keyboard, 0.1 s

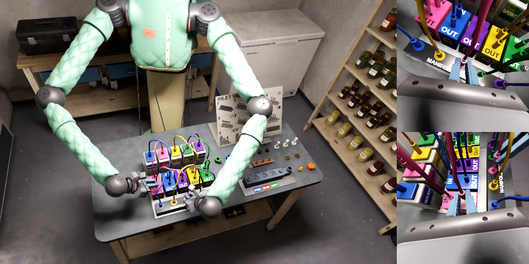R -118 1095 607, 67 61 43, 54 0 -84, 13. L 42 1123 565, -39 71 59, 84 1 54, 13. Base. Camera 1210, 6 76 65, 100 -8 0

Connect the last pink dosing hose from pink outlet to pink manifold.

R> x13 L> f1 x13
